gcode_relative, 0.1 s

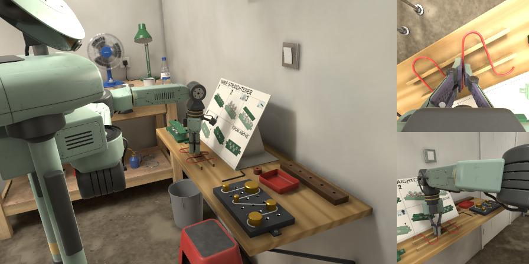R 691 252 29, -6 6 -100, 69 72 0, 3. Base. Camera 32 -711 536, 54 76 -35, 80 -60 -6

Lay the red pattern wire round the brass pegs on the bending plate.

G91 G1 X-0.3 Y-0.2 Z11.9 A0.0 B0.0 C0.0 S0.0
